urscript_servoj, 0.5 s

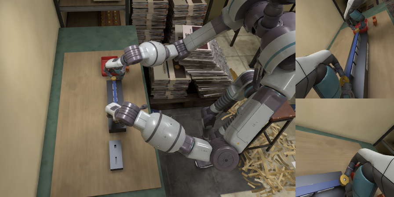R joints 49 14 -30 98 -4 -105 62, 760 -145 83, 1 2 -100, 77 -64 -1, 4, tips 13 40 131, 27 74 132, 9 55 79. L joints 56 31 -33 88 62 -75 -27, 772 152 84, 2 0 -100, -56 83 -1, 10, tips 32 -37 134, 26 -81 137, 9 -54 81. Torso joints 532. Camera 774 794 1126, -14 -59 -80, -99 16 6
servoj([0.8589, 0.2522, -0.5258, 1.7116, -0.0761, -1.8276, 1.0825]) # right
rq_move(246) # right
set_thumb([0.013, 0.040, 0.131]) # right
set_index([0.027, 0.074, 0.132]) # right
set_middle([0.009, 0.055, 0.079]) # right
servoj([0.9758, 0.5355, -0.5705, 1.5399, 1.0817, -1.3039, -0.4773]) # left
rq_move(234) # left
set_thumb([0.032, -0.037, 0.134]) # left
set_index([0.026, -0.081, 0.137]) # left
set_middle([0.009, -0.054, 0.081]) # left
set_torso([0.532])

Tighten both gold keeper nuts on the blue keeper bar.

servoj([0.8691, 0.2315, -0.5343, 1.6965, -0.1114, -1.8594, 1.1174]) # right
rq_move(225) # right
set_thumb([0.020, 0.031, 0.134]) # right
set_index([0.026, 0.083, 0.134]) # right
set_middle([0.009, 0.054, 0.082]) # right
servoj([0.9896, 0.5296, -0.5745, 1.5136, 1.1296, -1.3263, -0.5401]) # left
rq_move(224) # left
set_thumb([0.026, -0.031, 0.133]) # left
set_index([0.025, -0.083, 0.135]) # left
set_middle([0.009, -0.053, 0.084]) # left
